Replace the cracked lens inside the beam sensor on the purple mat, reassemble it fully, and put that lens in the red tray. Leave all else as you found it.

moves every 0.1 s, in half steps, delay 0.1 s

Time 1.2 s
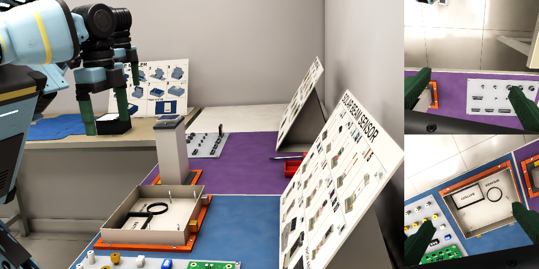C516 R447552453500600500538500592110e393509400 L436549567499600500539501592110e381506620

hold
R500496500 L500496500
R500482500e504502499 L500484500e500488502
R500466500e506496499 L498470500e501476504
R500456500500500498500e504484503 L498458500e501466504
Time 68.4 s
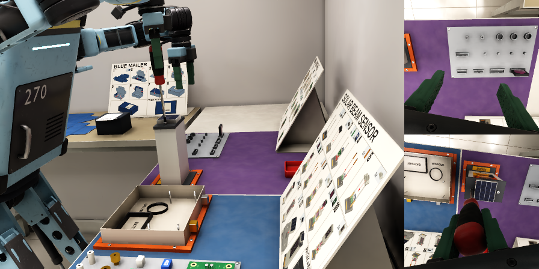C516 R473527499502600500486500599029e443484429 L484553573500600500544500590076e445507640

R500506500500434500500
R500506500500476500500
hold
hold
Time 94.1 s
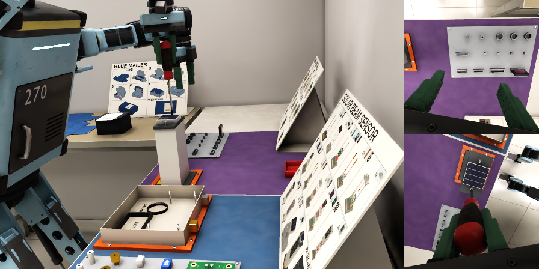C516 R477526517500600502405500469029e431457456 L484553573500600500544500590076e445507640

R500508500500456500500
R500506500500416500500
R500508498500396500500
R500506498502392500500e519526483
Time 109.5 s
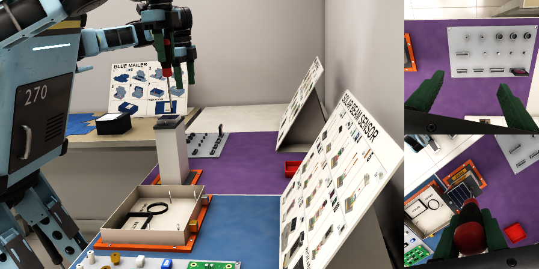C516 R477525517501600498563501578029e445479448 L484553573500600500544500590076e445507640

R500500500500606500500e490476506
R500500500500604500500
R498498500500604500500
R498500500500606500500
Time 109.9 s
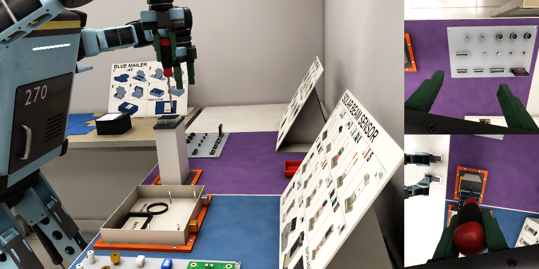C516 R477525517500600498600501508029e443474449 L484553573500600500544500590076e445507640

R500500500500606500500
R500500500500606500500e488476507
R500498500500606500500
R500500502500606500500
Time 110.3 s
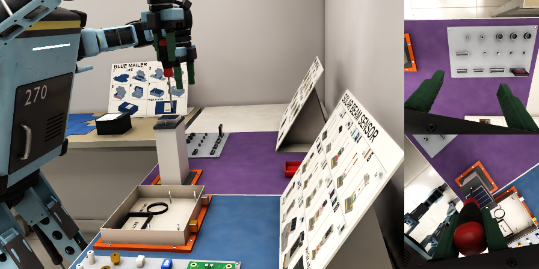C516 R477525517499600499581500441029e440470450 L484553573500600500544500590076e445507640

R500500500500606500500
R500500500500604500500e482472507
R500500500500604502500
R500500500500606502500
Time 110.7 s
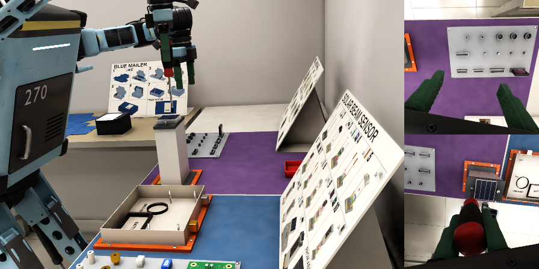C516 R477525517499600500503500400029e437464451 L484553573500600500544500590076e445507640

R500500500500606500500
R500502500498606500500
R500502500498606500500
R500502502500598500500e477472521
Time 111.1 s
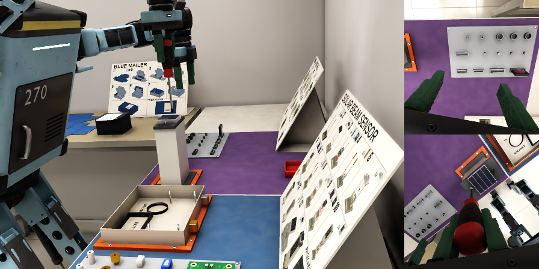C516 R477525517499600501430500429029e433459453 L484553573500600500544500590076e445507640

R500502500500560500500
R500504500500520500500e502502498
R500510500
R502512500500492500500e513516489
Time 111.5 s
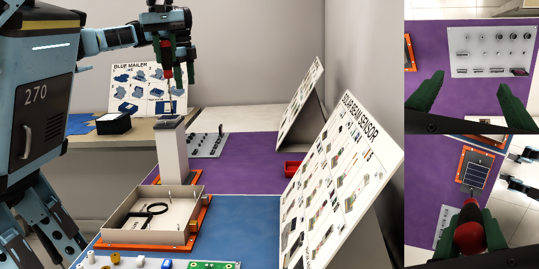C516 R477525517500600501405501468029e431456456 L484553574500600500544500590076e445507640

R500510500500456500500e517522485
R500508498500416500500
R500506498500396500500
R500506498500392500500
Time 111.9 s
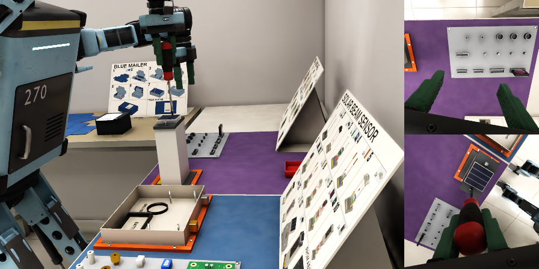C516 R477527517500600501420500440029e434460453 L484553574500600500544500590076e445507640

R502506500500392500500
R502506500500394500500
R500506498500394500500
R500506498502392500500e513524489
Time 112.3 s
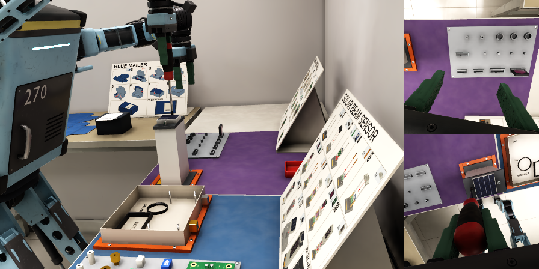C516 R477527517498600500488500401029e439467451 L484553573500600500544500590076e445507640

R502506498502392500500
R502506500500392500500
R500506500500392500500
R500506500500392500500e510522494
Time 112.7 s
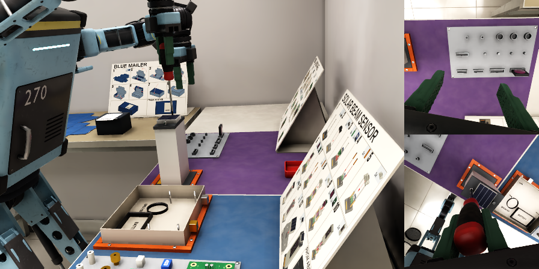C516 R477527517499600499564500423029e441472449 L484553573500600500544500590076e445507640

R502506500500392500500e504508500
R502506500500394500500
R500506500500392500500
R500506500500392500500
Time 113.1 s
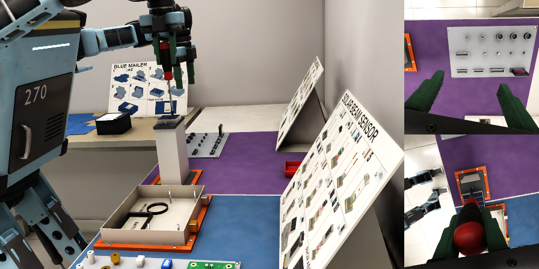C516 R477527517500600498599500483029e443475449 L484552573500600500544500590076e445507640

R502506500500392500500
R502506500500392500500e508518498
R502506500500392500500
R500506500500394500500
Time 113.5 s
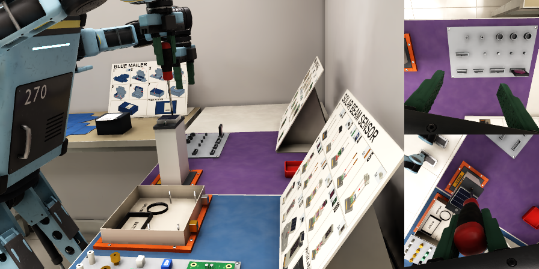C516 R477527517501600498574500568029e445479448 L484553573500600500544500590076e445507640

R500506500500394500500
R502506500500392500500
R502506500500392500500
R500506500500400500500e504512496
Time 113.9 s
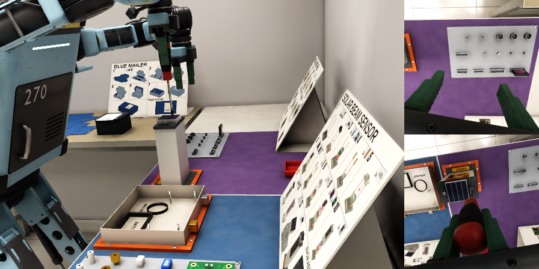C516 R477527517502600500502500600029e446483447 L484553573500600500544500590076e445507640

R500506500500436500500
hold
hold
hold
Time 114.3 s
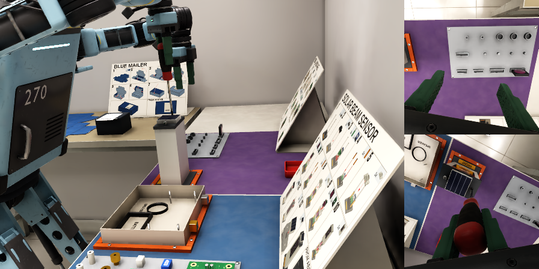C516 R477527517502600501456500590029e447485446 L484553573500600500544500590076e445507640

R502496500
R500486500500506500500
R500484500500536500500
R500492498500570500500
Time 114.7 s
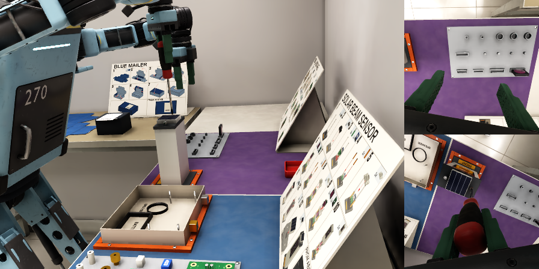C516 R477525517502600501461500592029e446484447 L484553573500600500544500590076e445507640

R500498498500586500500
R500498500500590500500
R500498500500590502500
R500500500500588502500
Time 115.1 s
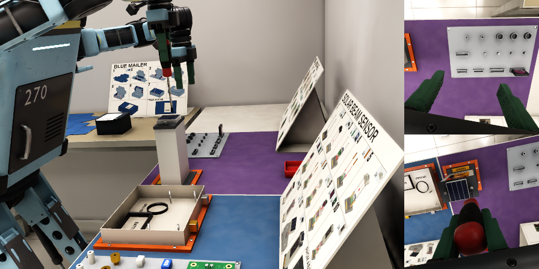C516 R477525517502600499525500597029e445481447 L484553573500600500544500590076e445507640

R500500500500588500500e492480500
R500502500500590500500
R500502500500590500500
R500502500500582500500
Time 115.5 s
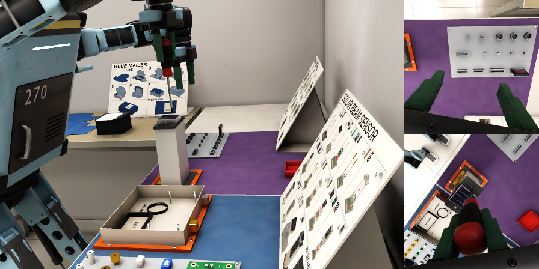C516 R477525517501600498581501559029e444478448 L484553573500600500544500590076e445507640

R500504500500550500500
R498506500500518500500
R498510500
R500512500500494500500
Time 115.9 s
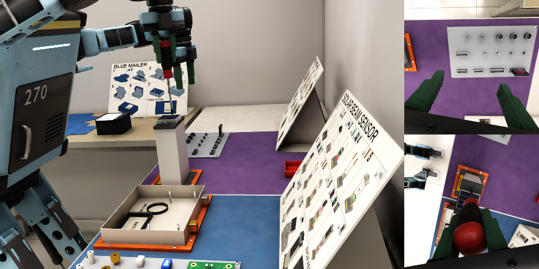C516 R477526517500600498595500531029e444476448 L484553573500600500544500590076e445507640

R502510500500462500500
R502506500500428500500
R500506500500412500500
R500506500500408500500e506514498
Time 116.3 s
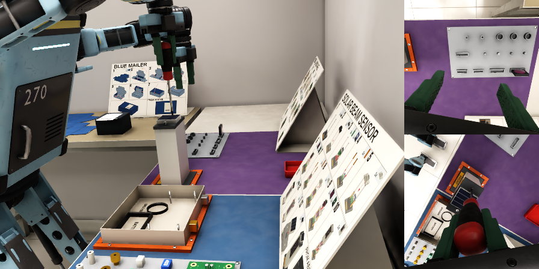C516 R477527517501600498578500563029e444478448 L484553573500600500544500590076e445507640

R500506500500408500500
R500506500500410500500
R502506500500410500500
R502506500500408500500
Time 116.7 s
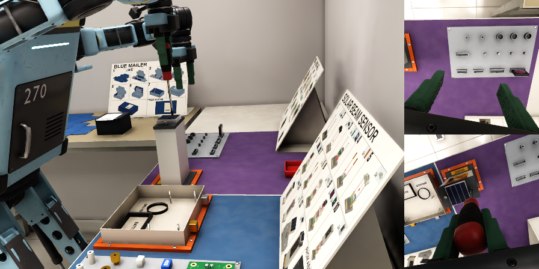C516 R477527517502600499521500598029e446481447 L484553573500600500544500590076e444506639

R502506500500410500500
R500506500500416500500
R500506500500446500500
hold
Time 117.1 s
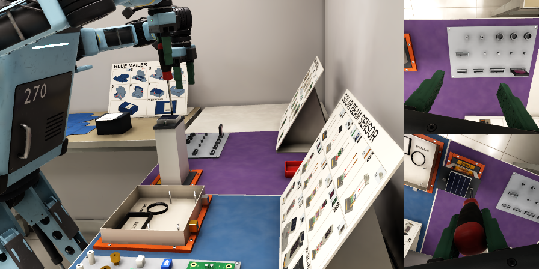C516 R477527517502600500463500593029e447485446 L484553573500600500544500590076e445506639

hold
hold
R500484500 L500500492500516500500
R500466498 L497500482502532500500
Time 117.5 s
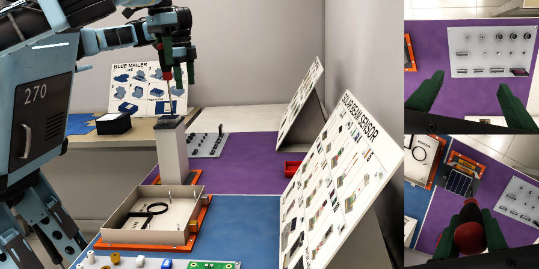C516 R477527517502600501456500590029e447485446 L484553573500600500546500589076e445506640

R498462490 L494498466502536500500
R493472478e493482482 L490496452500536500500
R486478453500502500500e490480456 L487496437500536500500
R479482429 L486496427500536500500
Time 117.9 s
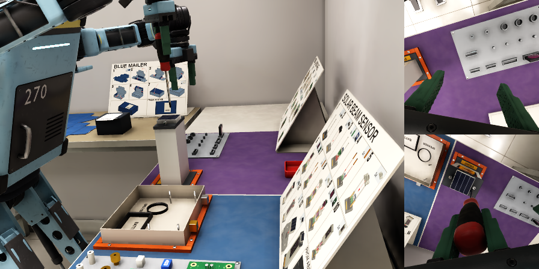C516 R476520513502600501456500590029e446482445 L482552565500600500568500573076e449507636

R474484413 L486494417500536500500
R469488407e472488411 L484498411500536502500e551490435
R469490407498502500500e462478412 L482498409500536502500
R469490407e458486414 L481498407500536500500
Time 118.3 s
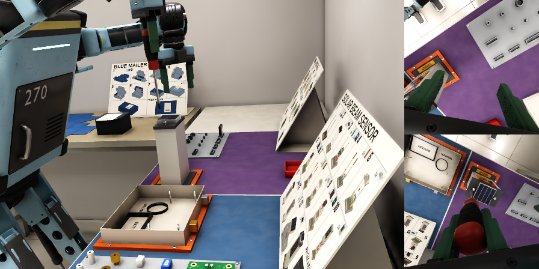C516 R470517497502600501457500590029e441479427 L479551549500600500584500554076e460505623

R469492407500502502500e460502416 L481500407500536500500
R471492407e458510420 L481502407500536500500
R471490407e452510422 L484502413500536500500
R471494405e448512426 L482506419500538500500
